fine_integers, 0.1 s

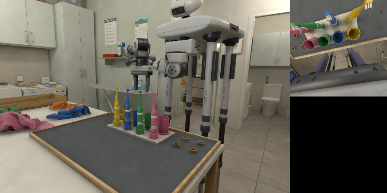R 517 -5 217, 0 1 -100, 15 -99 -1, 67. Base. Camera 1090 669 333, -65 -74 -17, -75 66 2
51666,-473,21710,-31210,-2367,-29,6691,0,0,0

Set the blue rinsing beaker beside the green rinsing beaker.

done
